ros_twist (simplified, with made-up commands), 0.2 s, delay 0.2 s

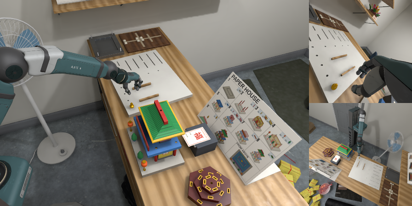R 488 -501 174, 5 -5 -100, 62 -78 7, 30, tips 15 24 124, 24 70 126, 7 70 125. Base. Camera -341 -527 928, 69 -7 -72, -9 -100 1

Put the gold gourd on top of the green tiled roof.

twist: {linear: {x: 0.026, y: 0.012, z: -0.160}, angular: {x: -0.01, y: 0.00, z: 0.03}}
gripper: {position: 0.030}
thumb: {thumb_x: 0.000, thumb_y: 0.000, thumb_z: 0.000}
index: {index_x: 0.000, index_y: 0.000, index_z: 0.000}
middle: {middle_x: 0.000, middle_y: 0.000, middle_z: 0.000}
cmd_vel: {linear: {x: 0.000, y: 0.000}, angular: {z: 0.00}}
